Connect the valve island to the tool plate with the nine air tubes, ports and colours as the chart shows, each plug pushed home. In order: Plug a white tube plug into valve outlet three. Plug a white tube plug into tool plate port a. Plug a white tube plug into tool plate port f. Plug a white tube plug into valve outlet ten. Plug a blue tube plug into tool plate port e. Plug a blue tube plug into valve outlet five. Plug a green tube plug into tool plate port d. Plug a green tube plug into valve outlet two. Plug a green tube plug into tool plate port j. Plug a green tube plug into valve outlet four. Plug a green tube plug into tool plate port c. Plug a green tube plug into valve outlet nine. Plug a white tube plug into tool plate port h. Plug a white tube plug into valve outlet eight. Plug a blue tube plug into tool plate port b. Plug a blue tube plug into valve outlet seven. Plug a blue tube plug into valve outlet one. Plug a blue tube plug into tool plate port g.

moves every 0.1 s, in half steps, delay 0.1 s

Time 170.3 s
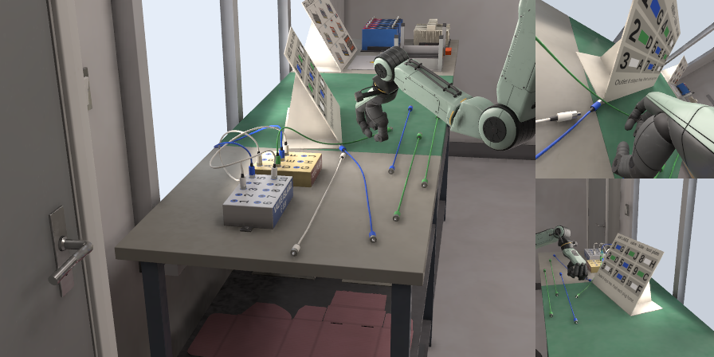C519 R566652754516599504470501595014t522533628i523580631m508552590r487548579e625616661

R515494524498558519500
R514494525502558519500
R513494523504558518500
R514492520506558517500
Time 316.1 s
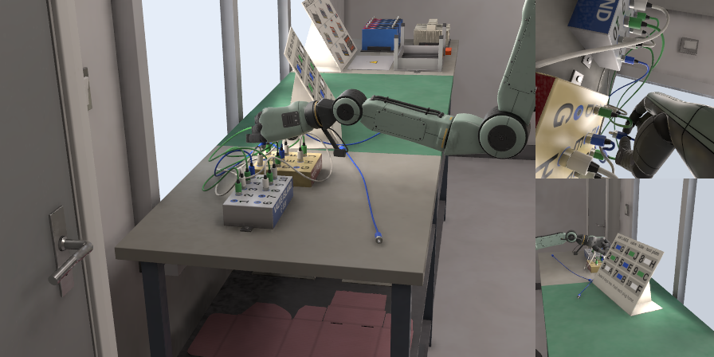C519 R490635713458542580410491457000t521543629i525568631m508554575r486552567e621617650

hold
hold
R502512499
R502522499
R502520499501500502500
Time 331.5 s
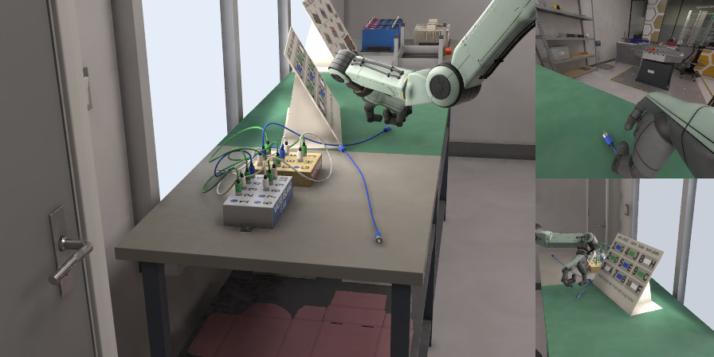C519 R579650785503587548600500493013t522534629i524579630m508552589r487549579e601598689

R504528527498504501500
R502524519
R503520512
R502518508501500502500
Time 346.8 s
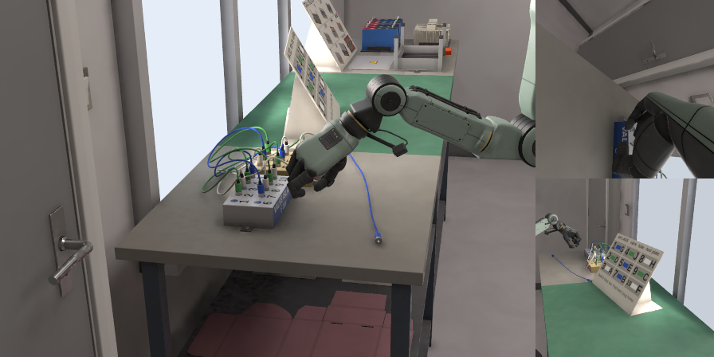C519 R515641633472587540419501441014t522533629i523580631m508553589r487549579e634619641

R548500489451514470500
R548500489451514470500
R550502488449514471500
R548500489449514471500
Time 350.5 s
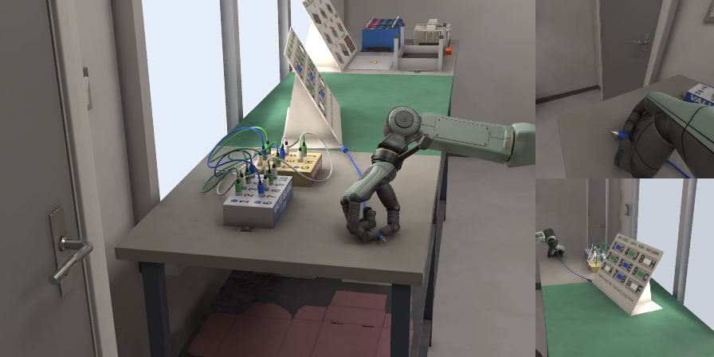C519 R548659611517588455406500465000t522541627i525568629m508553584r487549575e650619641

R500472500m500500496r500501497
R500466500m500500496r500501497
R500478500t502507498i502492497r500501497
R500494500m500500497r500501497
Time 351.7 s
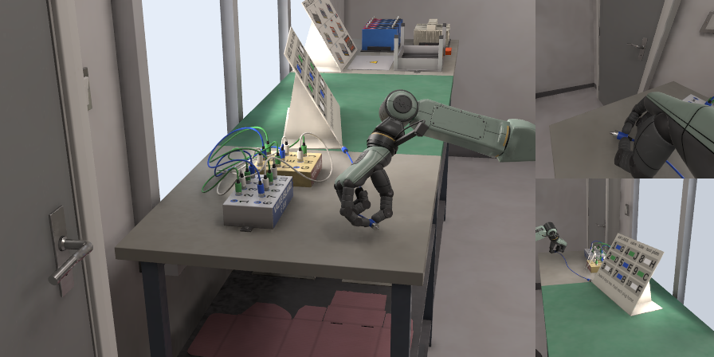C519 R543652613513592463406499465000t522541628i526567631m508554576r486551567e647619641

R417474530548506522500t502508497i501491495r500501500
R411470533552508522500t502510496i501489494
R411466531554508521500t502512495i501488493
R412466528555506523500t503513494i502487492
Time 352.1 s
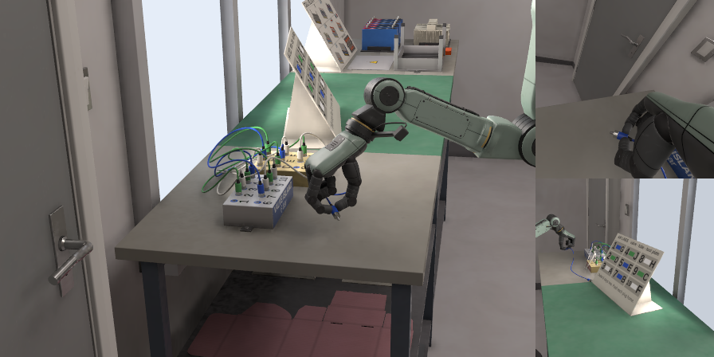C519 R523646621497600499405496469000t522541628i525567631m508554576r486552567e635619642

R413464525557506522500t503515493i503485491
R416464524556508520500t504517492i504484490
R418462523555508518500
R420462522557508518500
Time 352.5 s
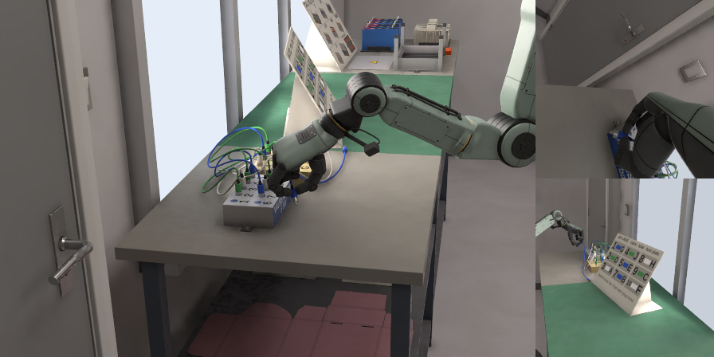C519 R503638628483590540404494473000t522542628i524567631m508554576r486552567e621617638

R419462520557508518500
R419464520557508518500
R425470519551506516500
R435480517545504512500
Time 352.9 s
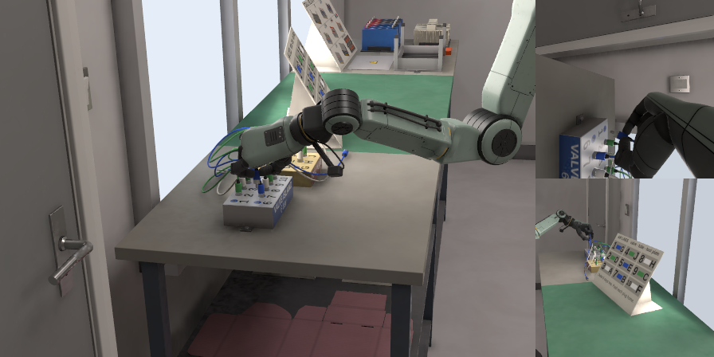C519 R485628635477563574403492476000t522542628i524567631m508554576r486552567e607613631

R451504518536504510500
R466528522523502507500
R482538522511500504500
R492536517
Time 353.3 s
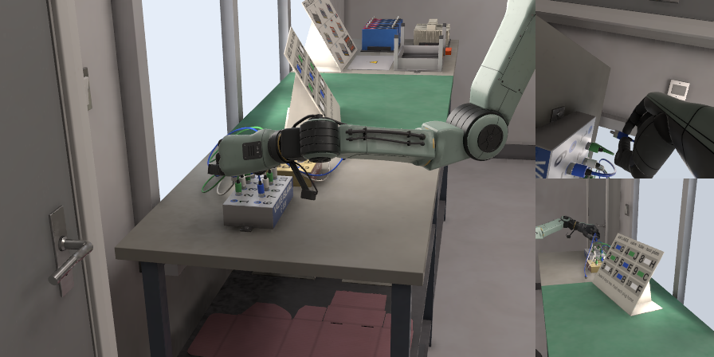C519 R475629639476543587403492477000t522542628i524567631m508554576r486552567e599609627

R498522510t503515493i503485491
Rt503510496i503489494m500501499r500500499
Rt502507498i501492496
R500500500502500499500t502507497i500492495
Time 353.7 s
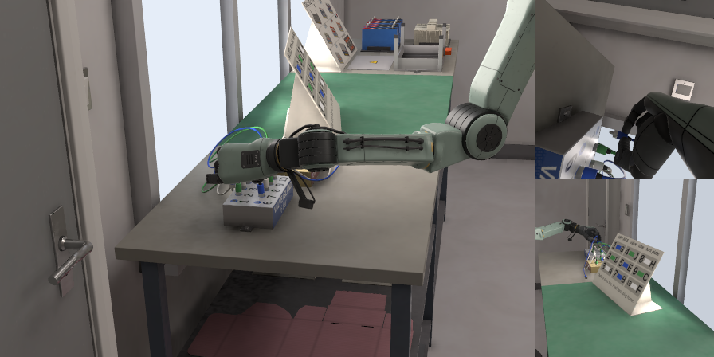C519 R474633641476543587403491477000t523542628i527567631m508554575r486552567e599609628

hold
Rm500499500r500500501
hold
hold
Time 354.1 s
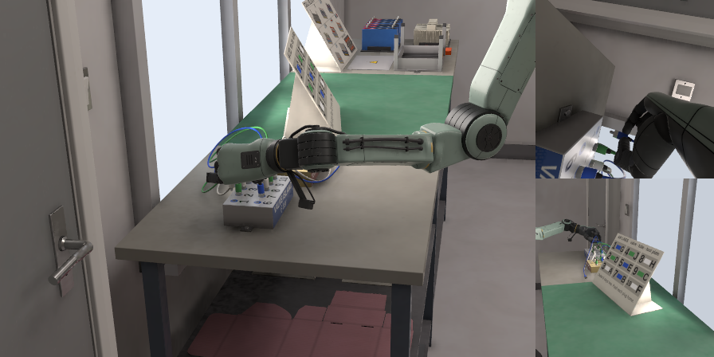C519 R474633641476542587403492477000t523541628i525567631m508554575r486552567e598609627

hold
hold
hold
hold
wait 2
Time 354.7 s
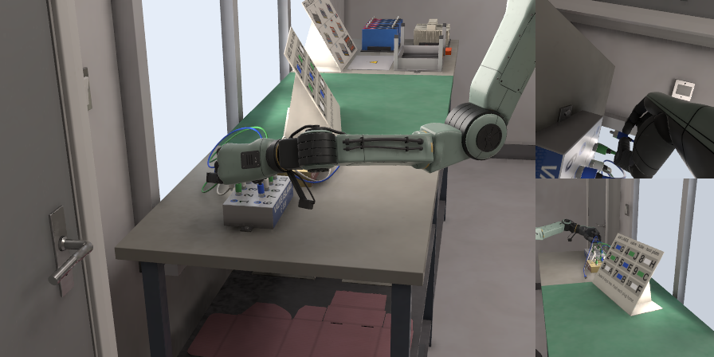C519 R474633641476542587403492477000t523541628i525567631m508554575r486552567e598609628

hold
hold
hold
hold
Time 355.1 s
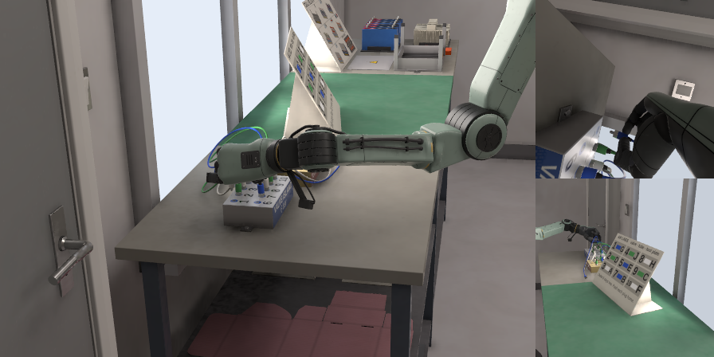C519 R474633641476542587403492477000t523541628i525567631m508554575r486552567e598609628

hold
R502510499503500496500
R501520497507500490500
R499520498507500490500
R499516498504500494500
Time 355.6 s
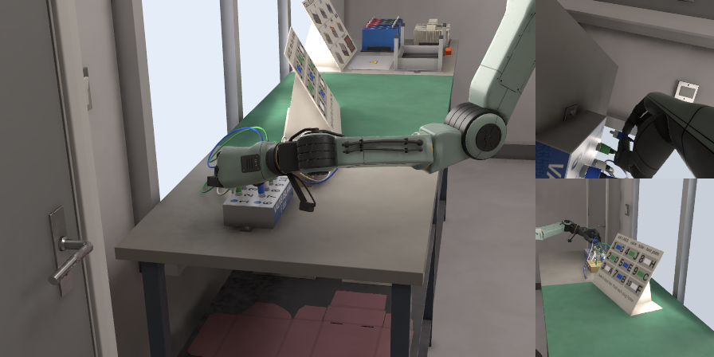C519 R474635641477541588403496477000t523541628i525567631m508554575r486552567e598608627

R502516499
R501514502
R501512502
R500510500
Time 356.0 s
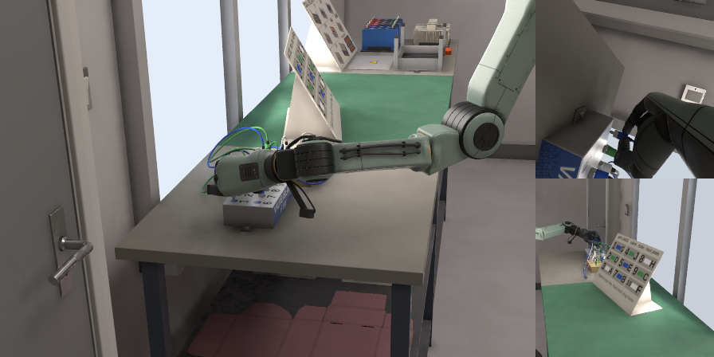C519 R474638641478540589403499477000t523541628i525567631m508554575r486552567e597608627

R500508500
R500506500t503509496i501491494m500500501
Rt504511495i502489493
Rt504513495i503488493
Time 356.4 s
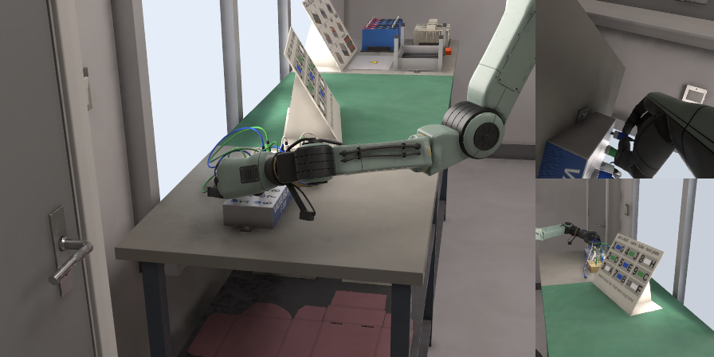C519 R474639641478540589403498477000t523541628i525567631m508554575r486552567e597608627

Rt504515493i503486491
R499506503t503517492i502483489
hold
R501510502t505516492
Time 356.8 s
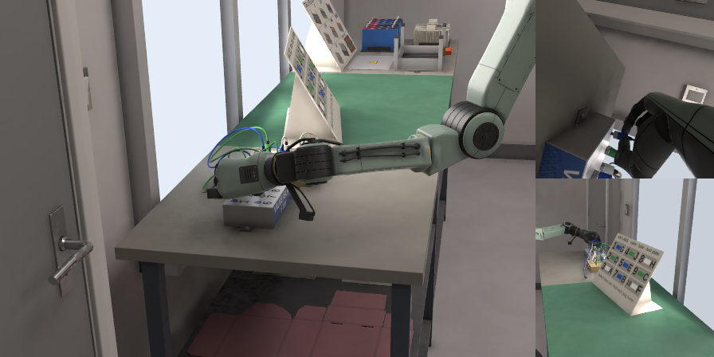C519 R474639641478540589403498477000t522542628i526567631m508554576r486552567e597608627

R501516502
R504522503
R504526503
R502532504
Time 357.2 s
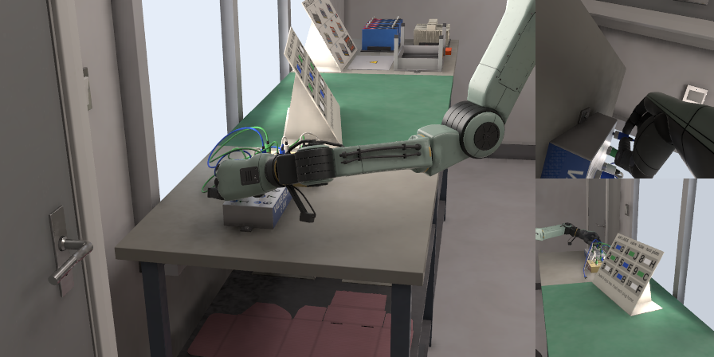C519 R474640641478540589403498477000t522542628i524567631m508554576r486552567e597608627

R502534504t503516492
R502528504
hold
hold
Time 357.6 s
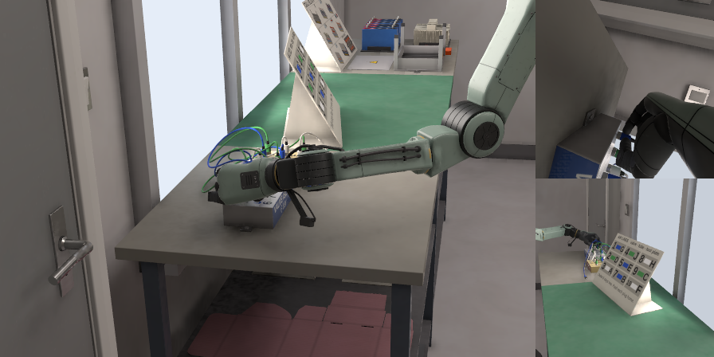C519 R474643641478540589403498477000t520542628i524567631m508554576r486552567e596608627

R500510500
R498502501t504512494i503487492
R498500501t501504498i501495498
R500500500t499500500i499500500
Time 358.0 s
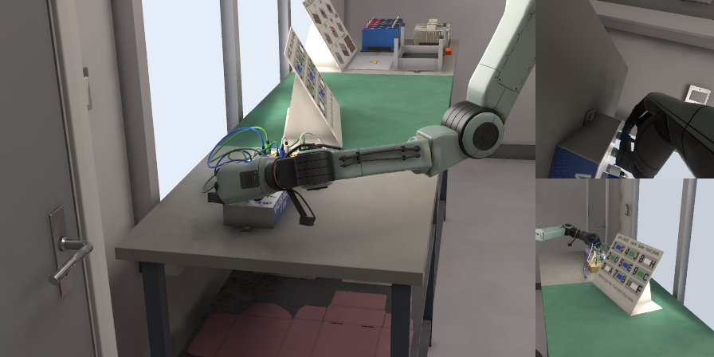C519 R474642641478540589403498477000t521542628i526567631m508554576r486552567e596608627

Rt499499500i499501500
Ri499502500
Rt500499500
Rt500497500i499503500
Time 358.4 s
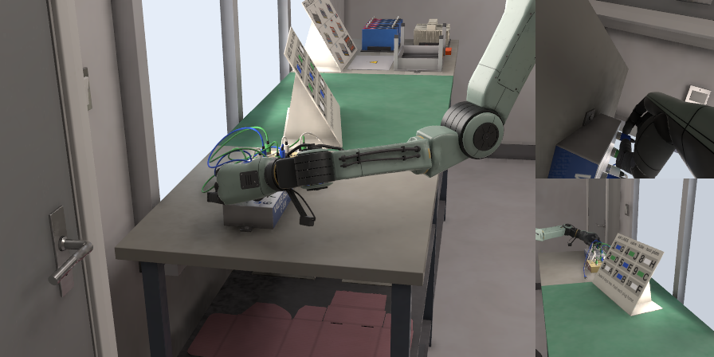C519 R474642641478540589403499477002t519540628i524569631m508554576r486552567e597608627

Rt501494500i499508499m500499504r500498503
Rt502495500i499507499m500500507r500497507
Rt502498500i500504499m500500507r500497508
Rt502501501m500500507r500499507
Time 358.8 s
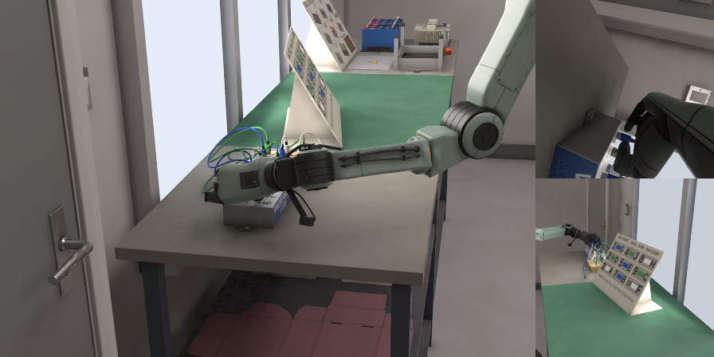C519 R474643641478540589403499477011t521535628i523576631m508553581r487549572e597608627

Rt501502500i500499500m500499506r500500505
Rm500499505
R502500499t500501500r500500502
R504496498
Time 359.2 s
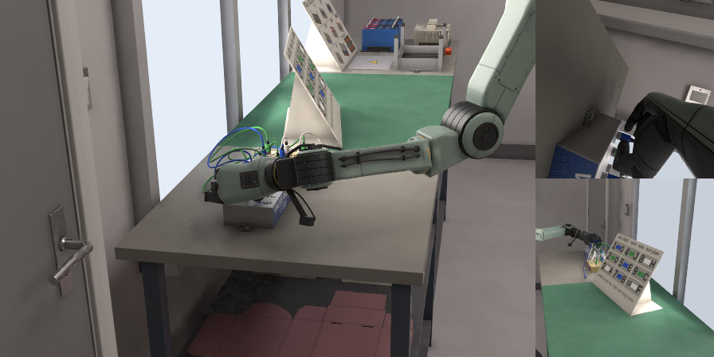C519 R474642641478540589403499477008t522537628i524576630m508552589r487549579e597608627

R503486488
R506474475
R512460464498502501500
R515452462495508498500
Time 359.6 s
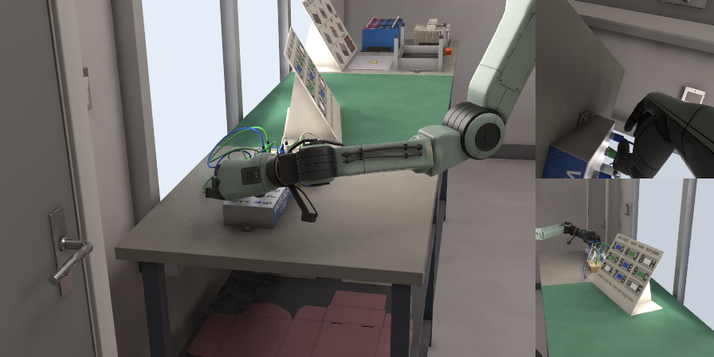C519 R475638637478540589403498477008t522537629i524576630m508552589r487549579e597608626

R520456482488518497500
R527466505481530498500t500498500i500502500
R533474529473542499500t500496500i499504500
R538476544467550500500
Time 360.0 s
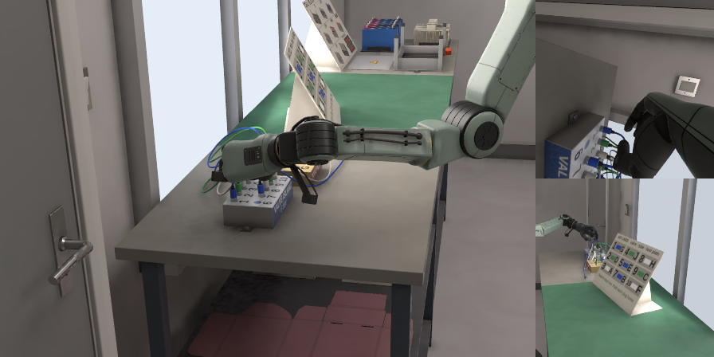C519 R481630635493551586400498494009t522536629i523577630m508552589r487549579e595606623

R542478551463552502500i500502500
R545480554463552506500
R546484556465552510500
R548486559467552513500
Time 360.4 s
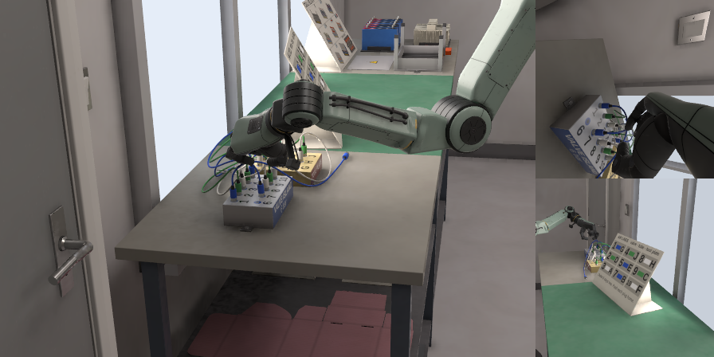C519 R492627645521573566405498532014t522533629i523580631m508552589r487549579e590604625

R550488565468554517500
R553492570469552519500
R554498578469552523500
R557506584472550526500
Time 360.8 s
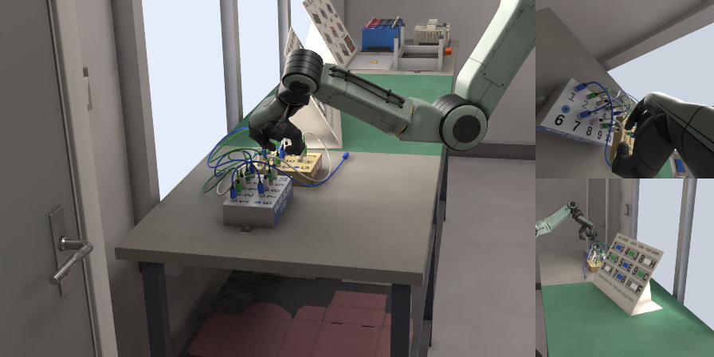C519 R504625658529589534425499566014t522533629i523580631m508552589r487549579e590605633

R560514591476548529500
R563520597478548533500
R564522594482550533500
R562522586488552532500
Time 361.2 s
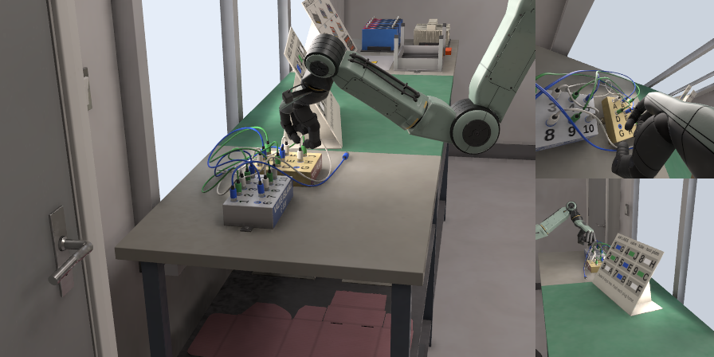C519 R516629678513599507455500589014t522533629i523580631m508552589r487549579e601611643

R558520577494554529500
R555520567496556529500
R553520561499556527500
R551520558503556525500
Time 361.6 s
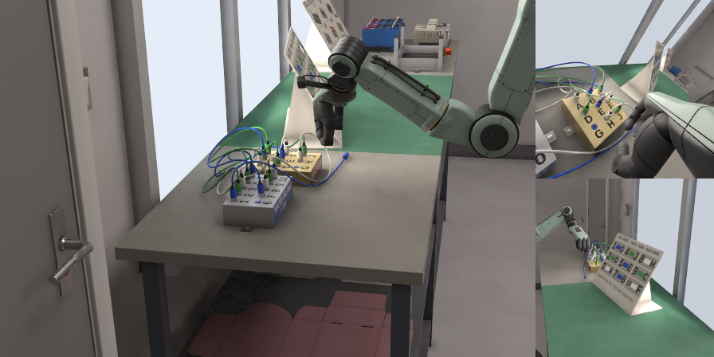C519 R528634694490600499496500600014t522533629i523580631m508552589r487549579e613615647

R550518554507558523500
R548516550507558521500
R546516547509558520500
R545516545513558518500
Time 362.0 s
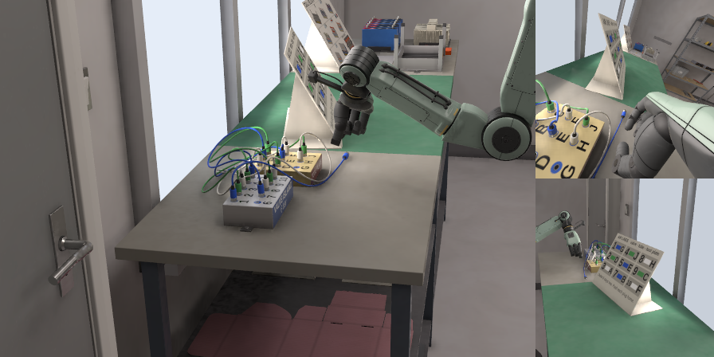C519 R538638707474596511539500592014t522533629i523580631m508552589r487549579e621617648

R544516543514558516500
R543516540513558514500
R536520539514552511500
R526526536512542507500
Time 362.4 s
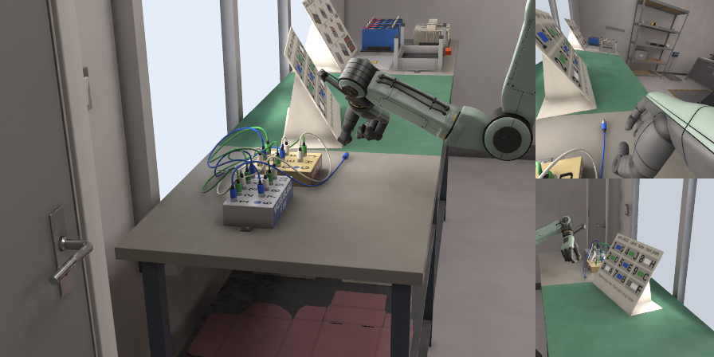C519 R548641717471590532575500566014t522533629i523580631m508552589r487549579e622617648

R516530530509528505500
R506530522505514502500
R501520511
hold
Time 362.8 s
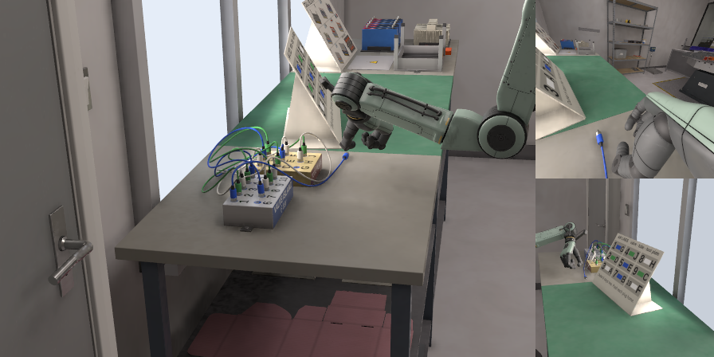C519 R551647724475587542586500551014t522533629i523580631m508552589r487549579e620617650

hold
hold
R492508515500510500500
R483518530498522501500
R477524540497528499500
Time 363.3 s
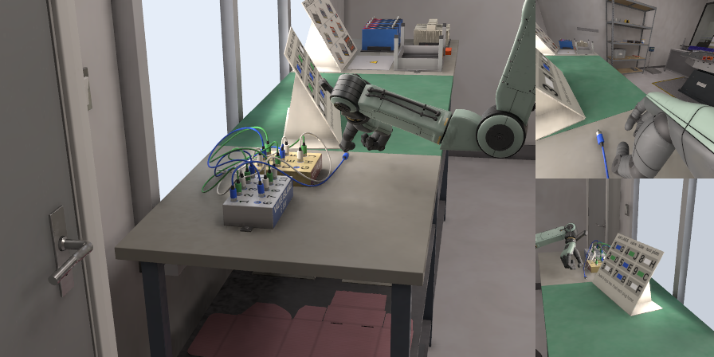C519 R551648725476587543587500549014t522533629i523580631m508552589r487549579e618616651

R474526543499530498500
R479526534500524500500t500501500i500499500
R487526524498516501500
R492522515498510501500
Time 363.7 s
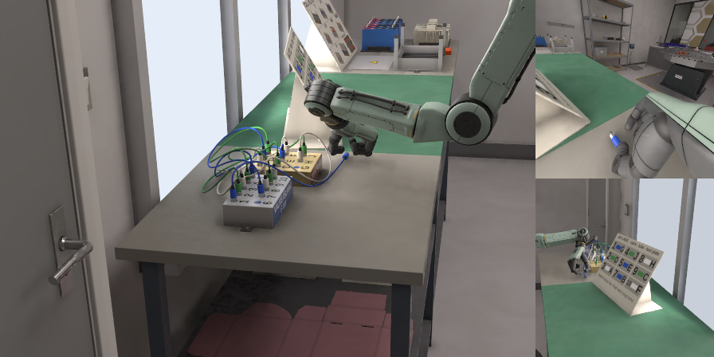C519 R546654734486587546596499530014t522533629i523579630m508552589r487549579e604611659

R493518510
R496516506500502500500
R497512504
R498506501
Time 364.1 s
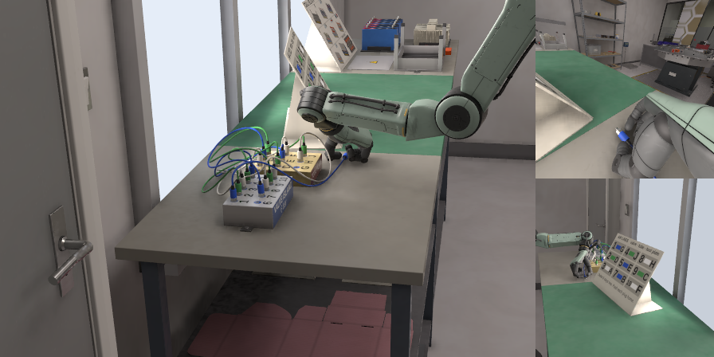C519 R544659736489588547597499524013t522534629i523579630m508552589r487549579e599608661

hold
Ri500498500
Rt500504500i501495500
hold
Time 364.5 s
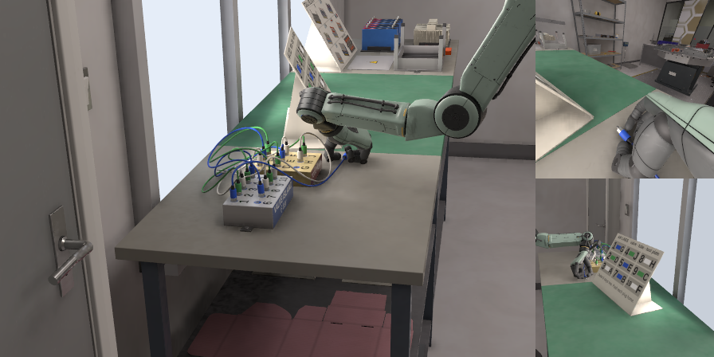C519 R544659736488588547597500524012t523534628i523578630m508552589r487549579e599608661

Ri501495500
Rt499502500i500495500
Rt499502500i500495500
Rt499498500i500499500
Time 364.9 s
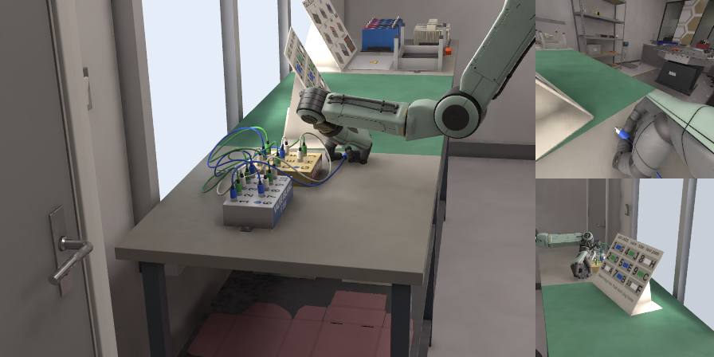C519 R544660736488588547597500525005t523538628i524572631m508552589r487549579e599608661

Rt500504498i501495497m500500499r500500499
Rt501511495i502490494m500500496r500500496
Rt502516493i503486492
Rt501512495i502490494m500500496r500500496
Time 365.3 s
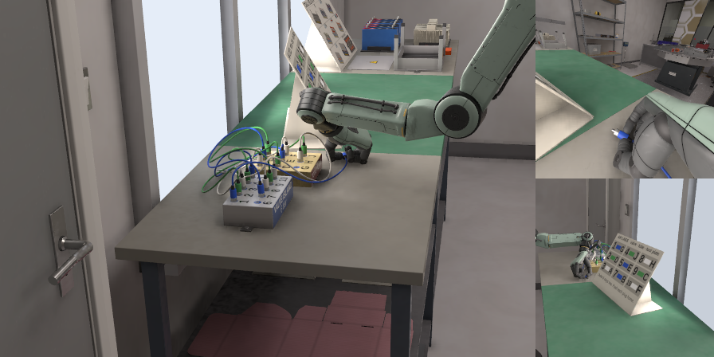C519 R544660736489588547597500524001t523540627i525568629m508552588r487549578e599608661

R500492500t501509497i501491496m500500496r500500497
R500484500t501505499i500494498m500500496r500500497
R500472500m500500496r500501497
R500466500t502505498m500500496r500501497
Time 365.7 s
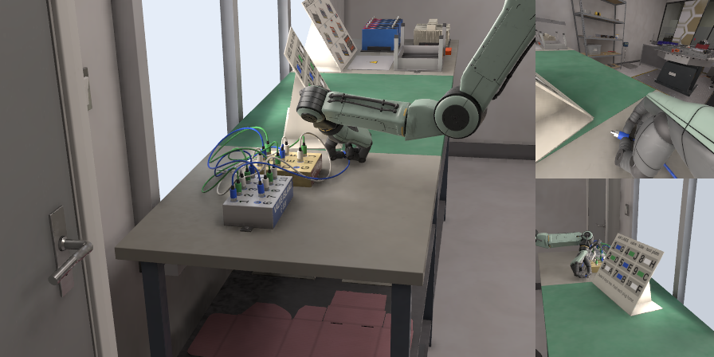C519 R544658736489588547597500525000t521542627i525568630m508552582r487549573e599608661

R500478500t502507498i501492497m500500496r500501497
R501492502r500501497
Rm500501498
Rt502508497r500501498
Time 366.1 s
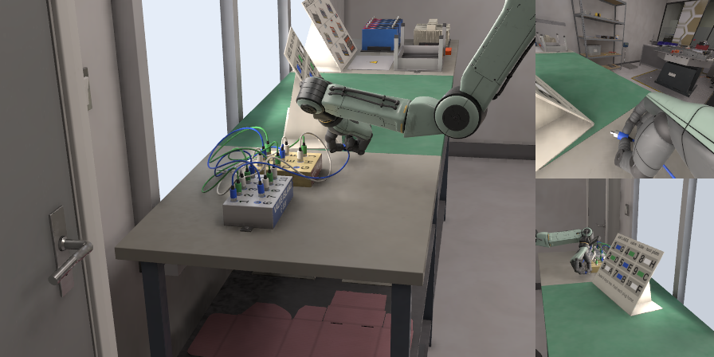C519 R544653736488588546597500525000t522541628i525567631m508552577r486550569e599608661

Rm500501499r500501499
hold
R499500498500498500500
R496496497496490500500
R496490495493480499500
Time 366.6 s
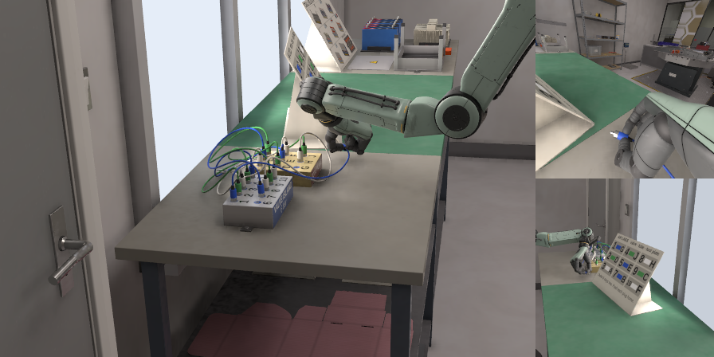C519 R544653736488588546596500526000t522541628i525567631m508554576r486552568e600608661

R493484490487468495500
R491480486483456492500
R489476485482448491500
R489474485482444489500
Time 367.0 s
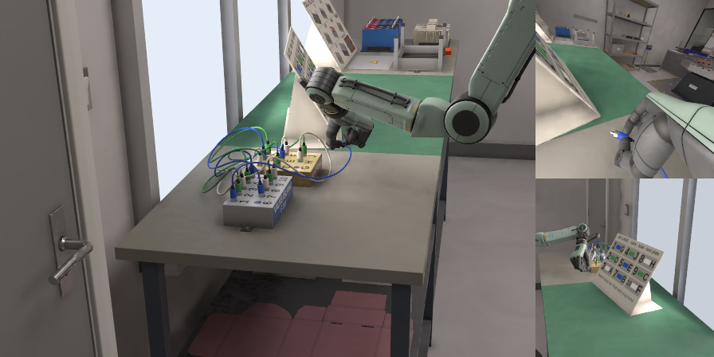C519 R542650733481593531585500552000t522541628i525567631m508554576r486552568e604611659

R487472486482444486500t503510496i502491496
R486474484485444483500t503511495i502490495
R485474483487442482500t503513494i502488493
R486474484489442481500t503514493i502487492
